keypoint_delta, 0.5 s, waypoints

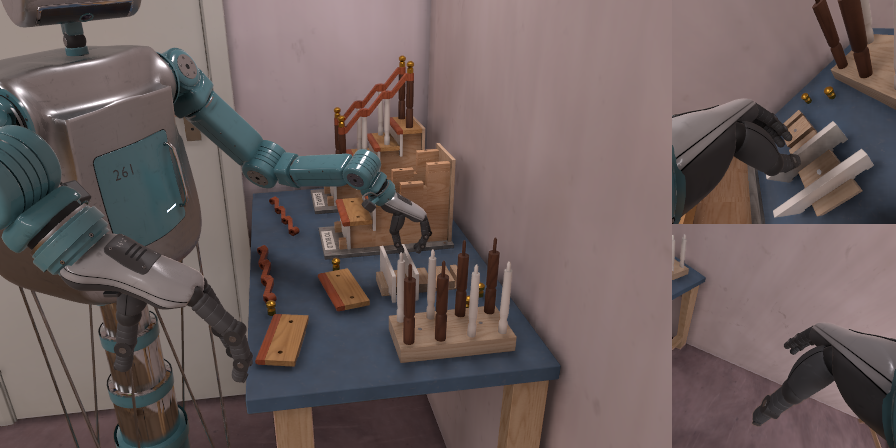R -158 340 441, 6 100 0, 99 -6 -13, 96, tips 15 -12 123, 21 106 124, 4 106 125. L 147 622 1199, 1 100 0, -99 1 -12, 24, tips 15 -27 125, 21 -66 126, 4 -66 125. Base. Camera 1597, -2 42 91, 100 4 0

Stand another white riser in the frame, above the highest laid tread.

L499532499505500502496500500t500496500i500504500m500503500 B500500500
